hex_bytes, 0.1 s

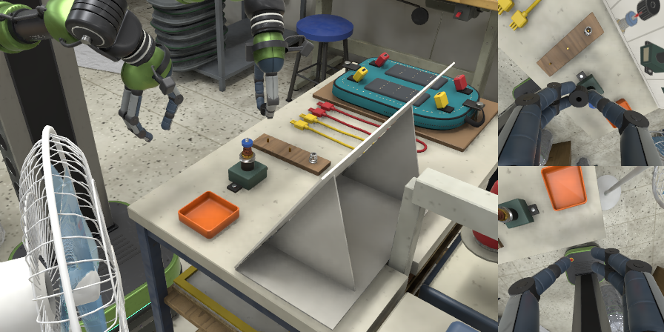R -176 490 790, -1 100 0, -76 0 -65, 27, tips 0 -23 145, 12 21 147, -12 21 147. L 32 500 875, 0 100 -1, 14 -1 -99, 16, tips 0 16 144, 12 -16 146, -12 -18 146. Base. Camera 647, -1 59 81, 100 1 0

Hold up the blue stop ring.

8856FC816800800800C8480080080080080080080080080086C7A38AC800800800FE1800800800800800800800800800800800800
